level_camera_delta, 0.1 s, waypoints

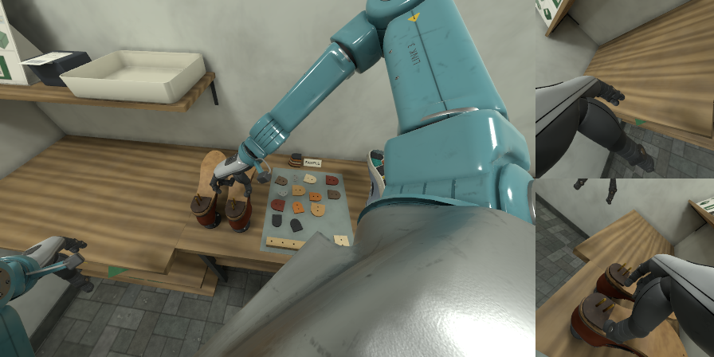R -103 422 310, -1 100 -8, -99 0 14, 45, tips 15 6 121, 15 88 123, 6 43 74. L -426 442 117, 0 100 0, 67 0 -74, 96, tips 15 12 123, 21 -106 124, 4 -106 125. Base. Head -42 49. Camera 628, 0 76 65, 100 0 0

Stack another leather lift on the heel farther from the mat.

R512501503500499500499t500501498i500498496m500500500 L500501500 B500500500 E501500
